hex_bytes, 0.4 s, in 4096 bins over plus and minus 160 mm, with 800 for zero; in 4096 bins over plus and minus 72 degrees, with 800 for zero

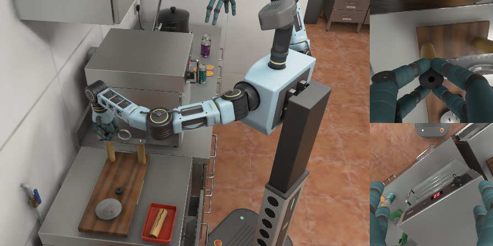R 156 584 1404, 0 100 0, -67 0 -74, 112, tips 19 -66 131, 19 66 131, -19 66 131, -19 -66 131. L -311 996 1128, 7 100 -1, 97 -7 -22, 0, tips 20 6 130, 19 -8 130, -19 -8 130, -19 9 130. Base. Camera 1178, 1 64 77, 100 -1 0

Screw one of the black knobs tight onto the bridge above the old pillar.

8067FE7FF8008008000008008008008008008008008008008008008007FC80F76380A7F461AC957FD89781180073D81A80074C8258008A881D800800800
